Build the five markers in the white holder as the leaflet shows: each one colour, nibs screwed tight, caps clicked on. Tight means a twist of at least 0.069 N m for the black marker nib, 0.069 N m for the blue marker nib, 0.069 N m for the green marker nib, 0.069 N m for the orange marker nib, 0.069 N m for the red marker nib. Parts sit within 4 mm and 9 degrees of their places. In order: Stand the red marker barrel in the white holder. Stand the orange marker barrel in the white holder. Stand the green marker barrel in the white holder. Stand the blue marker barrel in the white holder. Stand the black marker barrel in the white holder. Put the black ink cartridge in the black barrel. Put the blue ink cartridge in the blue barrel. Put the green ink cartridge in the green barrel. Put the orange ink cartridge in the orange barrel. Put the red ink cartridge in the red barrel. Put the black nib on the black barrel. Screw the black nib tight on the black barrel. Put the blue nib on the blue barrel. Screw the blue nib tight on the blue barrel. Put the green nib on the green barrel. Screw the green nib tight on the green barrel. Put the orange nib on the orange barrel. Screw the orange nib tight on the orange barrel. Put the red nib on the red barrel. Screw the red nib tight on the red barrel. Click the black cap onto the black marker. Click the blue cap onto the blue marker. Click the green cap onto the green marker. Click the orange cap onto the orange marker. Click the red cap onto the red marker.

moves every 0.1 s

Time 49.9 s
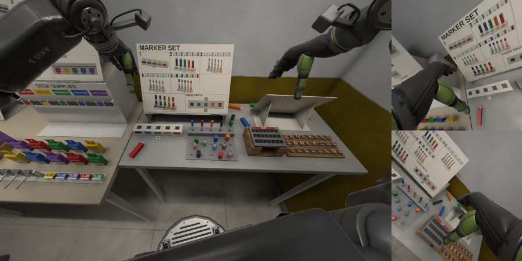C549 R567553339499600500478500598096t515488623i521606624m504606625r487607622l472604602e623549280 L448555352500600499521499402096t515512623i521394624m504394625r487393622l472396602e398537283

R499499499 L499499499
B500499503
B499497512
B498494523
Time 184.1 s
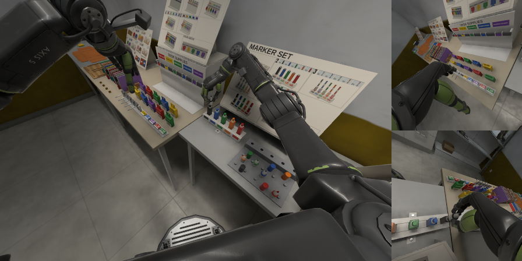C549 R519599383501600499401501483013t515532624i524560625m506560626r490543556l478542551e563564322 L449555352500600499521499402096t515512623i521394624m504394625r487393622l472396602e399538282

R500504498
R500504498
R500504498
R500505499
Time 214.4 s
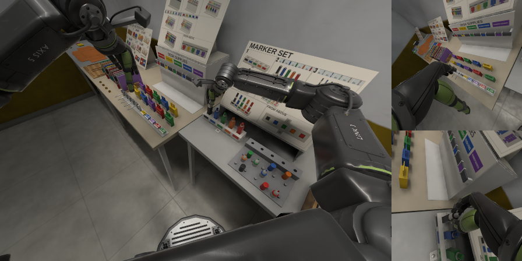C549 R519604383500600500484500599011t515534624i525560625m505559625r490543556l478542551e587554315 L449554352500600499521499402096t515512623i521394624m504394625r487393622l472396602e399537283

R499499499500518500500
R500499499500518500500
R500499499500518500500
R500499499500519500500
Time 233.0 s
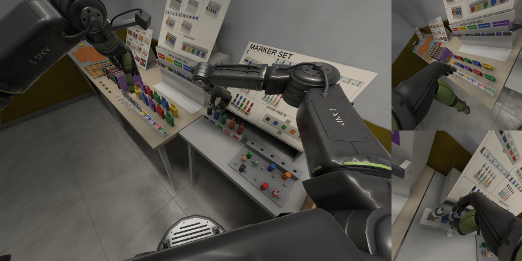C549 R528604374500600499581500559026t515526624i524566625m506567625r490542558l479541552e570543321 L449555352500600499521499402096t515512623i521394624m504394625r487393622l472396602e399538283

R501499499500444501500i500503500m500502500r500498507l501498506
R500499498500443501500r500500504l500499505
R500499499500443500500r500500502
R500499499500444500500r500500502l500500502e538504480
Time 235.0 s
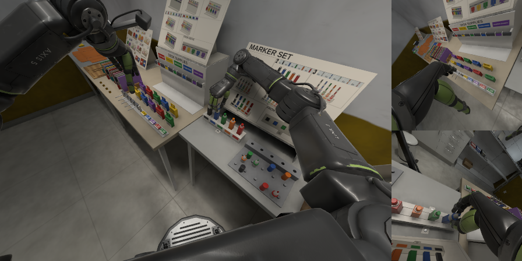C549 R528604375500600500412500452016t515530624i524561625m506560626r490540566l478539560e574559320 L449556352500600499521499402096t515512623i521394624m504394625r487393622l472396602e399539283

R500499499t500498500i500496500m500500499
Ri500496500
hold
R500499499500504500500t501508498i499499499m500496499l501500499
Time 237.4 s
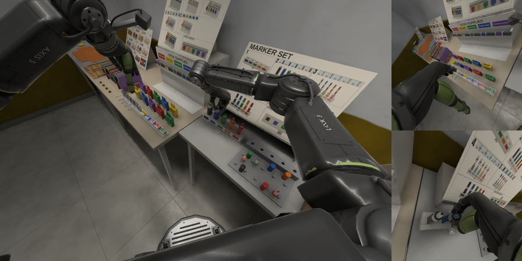C549 R528604374500600500596500526015t515530624i524560625m506560626r490542556l478541551e566551322 L449555352500600499521499402096t515512623i521394624m504394625r487393622l472396602e399537283

R500498499500500500500t500496500i500504500m500504500
R501499499500477500500t500495500i500507500m500508500r500499502l500499501e516490497
R502499499500458500500t500495500i500506500l501498503
R501499498499447500500t500498500r500499506l500498505
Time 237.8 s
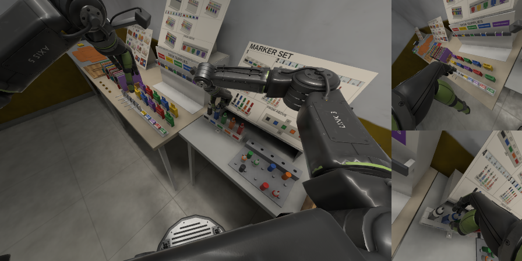C549 R528604374500600500577500564027t514525624i524567625m506567626r490541558l479540553e572546321 L449555352500600499521499402096t515512623i521394624m504394625r487393622l472396602e399537283

R500499498499444500500t501500500r500499504
R500498499500443501500e546497481
R500498499500443501500r500500502l501500502
R500499498500445501500r500500502
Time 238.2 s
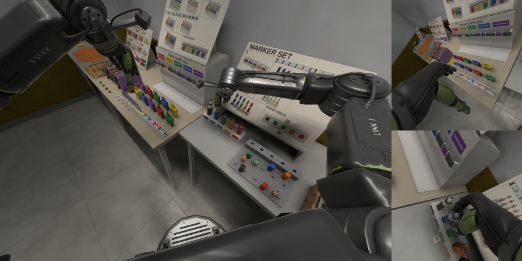C549 R527604374500600498501502600028t515525624i524568625m506568626r490540563l478539557e592545313 L449555352500600499521499402096t515512623i521394624m504394625r487393622l472396602e399537283

R500499499501452501500r500500502l501500502
R500498500501457501500r500500502l500500502e519503487
R500498500500460501500r500500502
R500497500500461501500r500500502
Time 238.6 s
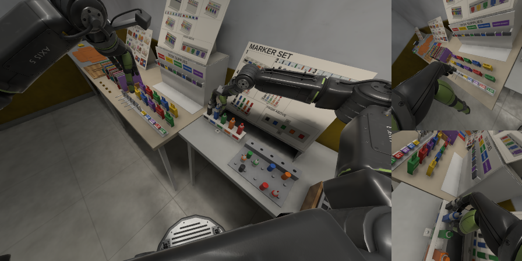C549 R528604374501600499440501580028t515525624i524568625m506568626r490540565l478539559e601547307 L449555352500600499521499402096t515512623i521394624m504394625r487393622l472396602e399538283

R500498500500463501500l500500501
R500499500500463500500
R499498500501461500500e487520510 Le501500501
R498498499501461501500e480529513
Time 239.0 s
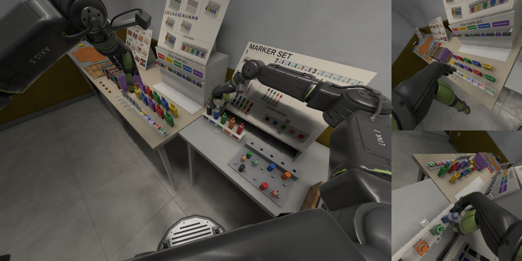C549 R528604375500600500409500542027t515525624i524568625m506568626r490540566l478539560e598553309 L448555352500600499521499402096t515512623i521394624m504394625r487393622l472396602e399537283

R499499499500457500500e468529518
R500500499500451499500
R499500498500451499500t500505500i500496500m500494500
R499498498500461500500
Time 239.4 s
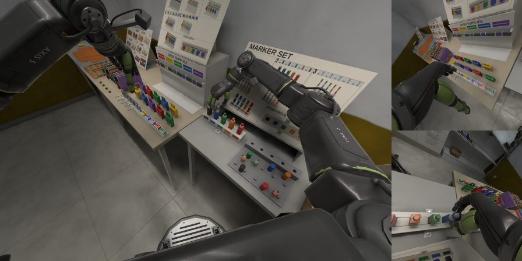C549 R528604375500600500405500467023t515528624i524566625m506565626r490540566l478539560e582560317 L449555352500600499521499402096t515512623i521394624m504394625r487393622l472396602e399538282

R499497498500474500500t500505500i500496500m500494499
R500497499500488499500t500504500i500496500m500494499
Rt500504500i500496500m500494500
R501499498501500499500t500499500i500496500m500501500
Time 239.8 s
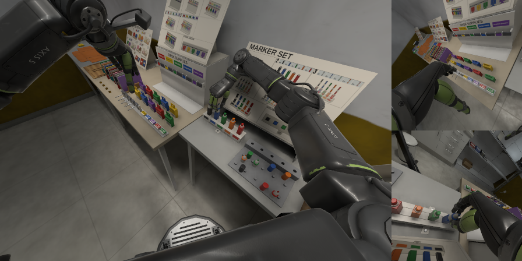C549 R528604375500600500412500452016t515530625i524561625m506560626r490540566l478539560e573559320 L449555352500600499521499402096t515512623i521394624m504394625r487393622l472396602e399537282

R500499498m500501499
Rt500508498m500496498r500500499l501500499
Rt501514496i499497499m500493498r500500497l501500497
R500499499500506500500t501510498i499499499m500495499
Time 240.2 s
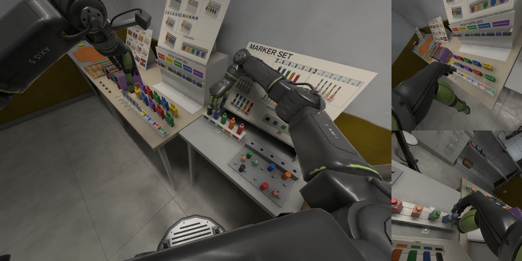C549 R528604375500600500412500453014t515531624i524561626m507560625r490540564l479539558e574559320 L449555352500600499521499402096t515512623i521394624m504394625r487393622l472396602e399537282

R500499499500520500500t501510497i499497498m500495498r500500497l501500497
R501499498500534500500t501511497i499495498m499494497r500500497l501500497e539504487
R501499498500544500500t501512496m499493497
R501499498500549500500t501514496i499493498m499492497r500500497l500500498
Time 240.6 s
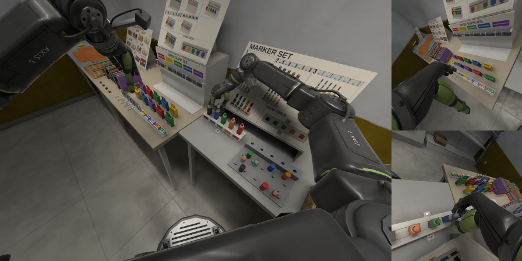C549 R528604375501600500400501497014t516532624i524561625m506560625r490540561l479539555e589560314 L449555352500600499521499402096t515512623i521394624m504394625r487393622l472396602e399537282

R500499498500547500500t501516495m500491497r500500497l500500498
R499499498501545501500
R499499498501543501500m500491496r500501498l500501498e517491489
R499500498500540500500
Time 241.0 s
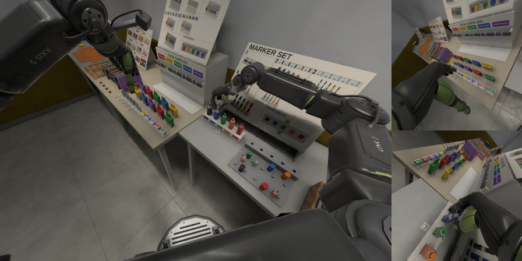C549 R528605374500600499426501567013t515532624i524560625m506560626r490540558l479540552e601559307 L449556352500600499521499402096t515512623i521394624m504394625r487393622l472396602e399538283

R499500498500540500500
R499499498500542500500r499501499l500501499
R499499499500544500500
R499499499500547500500
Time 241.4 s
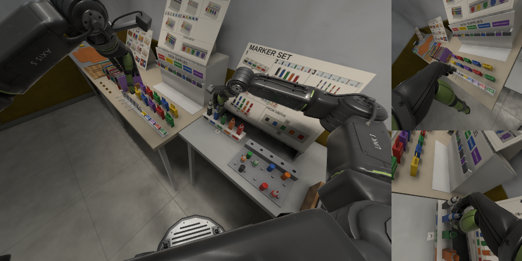C549 R528605374500600499472501596013t515532624i524560625m506560625r490541557l478541551e599557308 L449556352500600499521499402096t515512623i521394624m504394625r487393622l472396602e399538283

R499499499500551500500r500501499l500501500
R499499499500555499500
R499499500500556499500e453502523
R498499500500556499500
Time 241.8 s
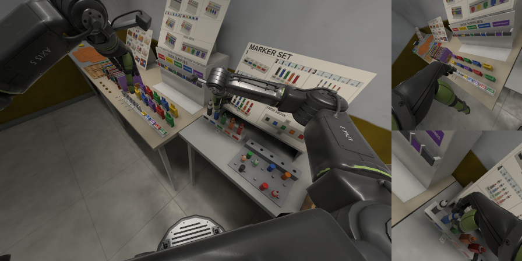C549 R528604375499600500559501581013t515532624i524560625m506560625r490542556l478542551e584558317 L449556352500600499521499402096t515512623i521394624m504394625r487393622l472396602e399537283

R498499498500557499500e448487518
R499499498499551499500t501508498i499497499m500495498e454475514
R500498499500541500500t500501500i500499500m500499500e462477508 Le501500501
R500498499500523500500t500498500i500502500m500502500e477479503
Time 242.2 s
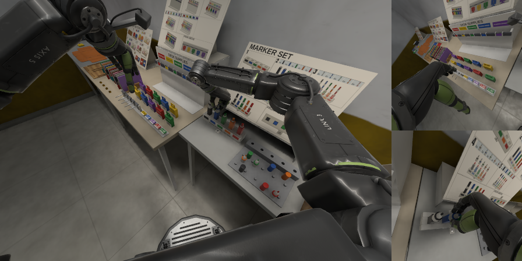C549 R528604374500600500597500525015t515531625i524561625m506561626r490542556l478542551e566550322 L449555352500600499521499402096t515512623i521394624m504394625r487393622l472396602e399537282

R501498499500498500500t500496500i500504500m500504500e497483500
R501498499500474500500t500495500i500507500m500507500r500499502l500499501e518485496
R501499498500456500500t500495500m500506500r500500504l501498503
R501500498500446500500t500498500i500503500r500499503l501498506
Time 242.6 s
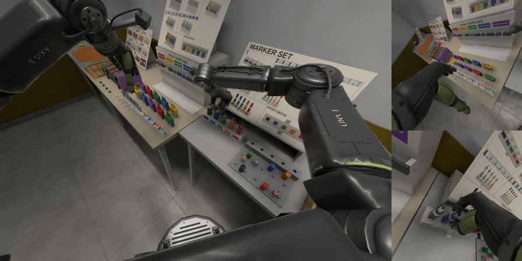C549 R528604374500600500576500566027t515526624i524567625m506568626r490541559l478540553e572544320 L449555352500600499521499402096t515512623i521394624m504394625r487393622l472396602e399537283

R501500498499443500500r500499506
R500498499499443500500
R500498499500443501500r500500504l500500502
R500499499500446501500r500500502l500500502
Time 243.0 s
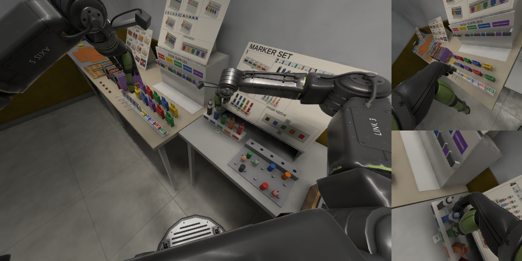C549 R528604374501600498499502600027t515526624i524567625m506568626r490540564l479539558e592545313 L449555352500600499521499402096t515512623i521394624m504394625r487393622l472396602e399538283

R500498499501452501500r500500502e527503483
R500498500501458501500
R500498500500460501500
R500498500500462501500
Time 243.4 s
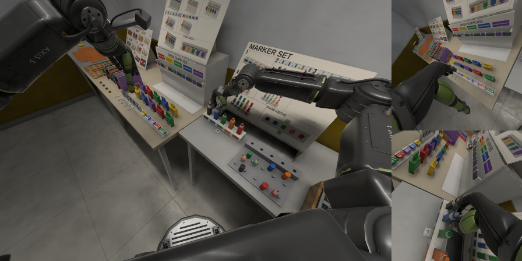C549 R528604374501600499445501583027t515526624i524567625m506568626r490540566l479539559e601547307 L449555352500600499521499402096t515512623i521394624m504394625r487393622l472396602e399538283

R500498500500463501500
R500498500500462501500
R499498500500461500500e486526510 Le501500501
R498498499500459500500e477533514
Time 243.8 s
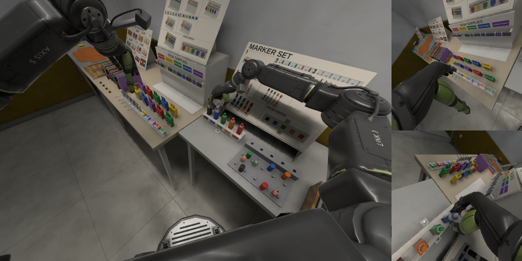C549 R528604375501600500406501533027t515526624i524567625m506568625r490540566l479539559e598554309 L449555352500600499521499402096t515512623i521394624m504394625r487393622l472396602e399538283

R500500499500455500500
R500500499500449500500t500501500m500498500
R499498499501453500500t500505500i500496500m500495500
R498497499501463500500t500505500m500495500
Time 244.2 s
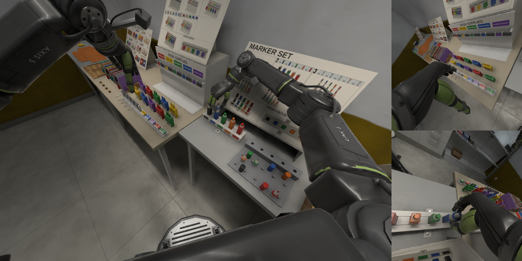C549 R528604375499600500406500465022t515529624i524566625m506565626r490540566l479539559e581559317 L449555352500600499521499402096t515512623i521394624m504394625r487393622l472396602e399537282

R499497498500477499500t500505500i500496500m500494500
R500498498500491499500t500504500i500496500m500494500
Rt500504500i500496501m500494500
Rt500500499i500496500m500500499
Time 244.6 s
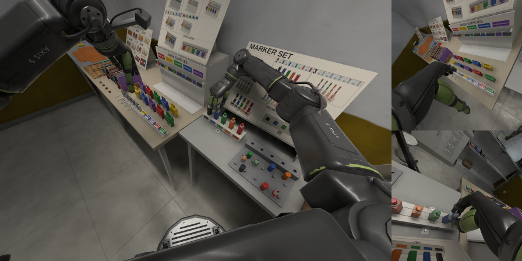C549 R528604375500600500412500452016t515531625i524562626m506561626r490540566l479539559e574558320 L449555352500600499521499402096t515512623i521394624m504394625r487393622l472396602e399537283

Rt500500499i500494500
Rt501507498i499498499m500495498
Rt501514497i499497498m500492498r500500497l500500498
Rl501500497
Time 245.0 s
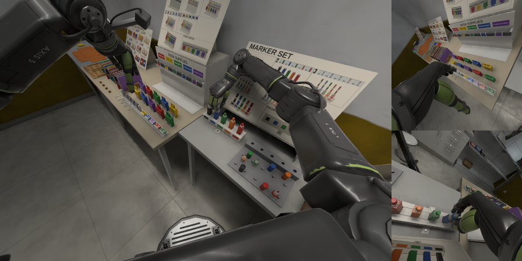C549 R528604375500600500412500452014t515531624i524560625m507560626r490540564l478539558e573558320 L449555352500600499521499402096t515512623i521394624m504394625r487393622l472396602e399537282

R500499499500510499500t501514497i499495499r500500497
R500499499500524499500i499494499m499492497r500500497l501501498
R501499498501537500500t501514496i499493498r500500497l501500498
R501500498501547500500t501515495i498493497m499490496l500500498e548503478
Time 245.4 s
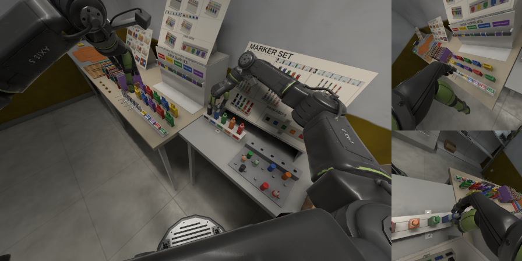C549 R528604375501600500400501493013t515532625i524560625m506560626r490540561l479540555e585560316 L449555352500600499521499402096t515512623i521394624m504394625r487393622l472396602e399537282

R501500498500549501500t502517494i498492497r500500497l500500498
R500500498500546501500l500500498
R499500498500543500500i499493498r500501497l500501498
R499500498501541500500l500501498e515490490
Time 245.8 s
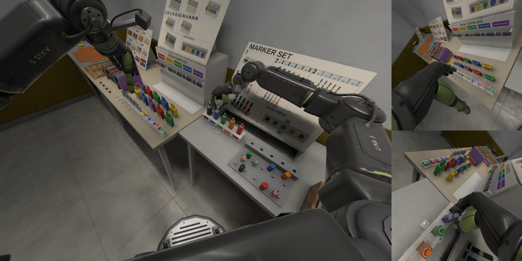C549 R528604374501600499418501557013t515533624i524560625m506560626r490541558l479540552e599559308 L449555352500600499521499402096t515512623i521394624m504394625r487393622l472396602e399538283

R499500498501540500500
R499500498500540501500t501516495m500490495r499501499l500501499
R499500498500542501500
R499499499500544500500
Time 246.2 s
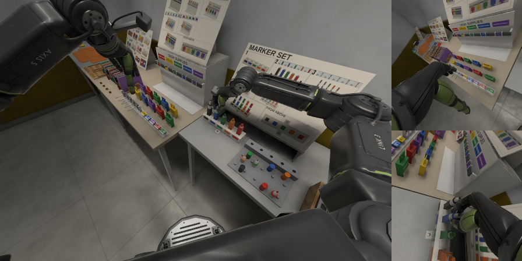C549 R527605374500600500467500594013t515533624i524560625m506560625r490542557l478542551e601556307 L449556352500600499521499402096t515512623i521394624m504394625r487393622l472396602e399538283

R499499499500548499500i498492497r500502499
R499500499500553500500
R499499499500555500500
R499499499499556499500e453502522
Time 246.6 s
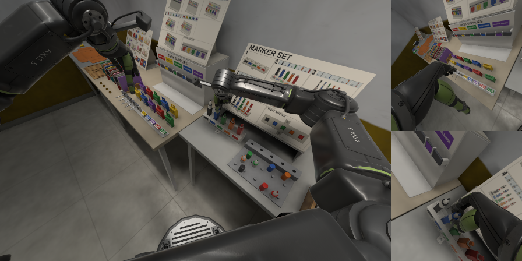C549 R527605374499600500544501590013t515532624i524560625m506560625r490543556l478542551e588558315 L449556352500600499521499402096t515512623i521394624m504394625r487393622l472396602e399538283

R499499499499556499500e450497520
R499499499499556499500t501516495i498493498m500491496e447484518
R499499498499550499500t500508498i499497499m500496498e453477512 Le501502501
R500498498500539499500t500499500i500501500m500501500e462478507
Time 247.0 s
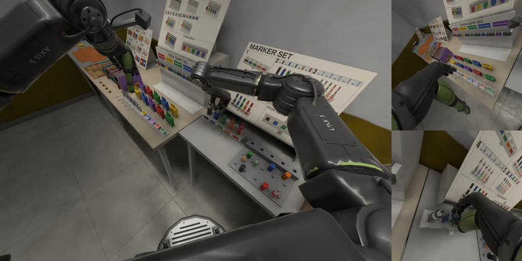C549 R527605374500600500595500533014t515532625i524560625m506560625r490543556l478542551e568551322 L449555352500600499521499402096t515512623i521394624m504394625r487393622l472396602e399538283

R500498499500517500500t500498500i500502500m500502500e482482502
R500498499500493500500t500496500i500504500m500504500e500482499
R501498499500471500500t500494500i500507500m500507500r500498502l500499502
R502499498499454500500r500499504l501497503
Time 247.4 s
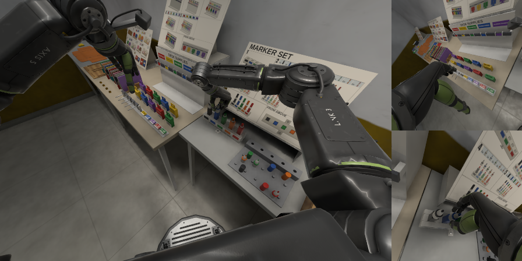C549 R528604374500600500586500552025t515527625i524566625m506566625r490542557l478541552e568544321 L449555352500600499521499402096t515512623i521394624m504394625r487393622l472396602e399538283

R501499498499445500500t500498500i500503500r500498507l501498505
R500499498500443500500m500501500l500499503
R500499499500442501500r500500504l500500502
R500499499500443501500r500500502l500500502e544504478
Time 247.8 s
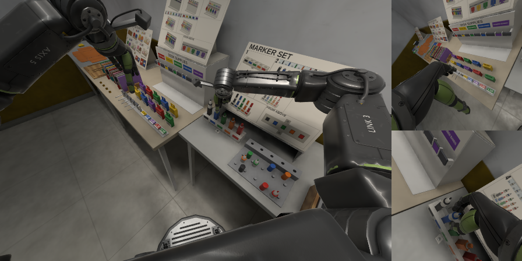C549 R527605374500600498515502599028t515526625i524568625m506568625r490541563l478539556e589544314 L449555352500600499521499402096t515512623i521394624m504394625r487393622l472396602e399538283

R500499499500447501500r500500502
R500498499501454501500l501500502
R500498500501459501500r500500502
R500498500500461501500r500499501l500500502
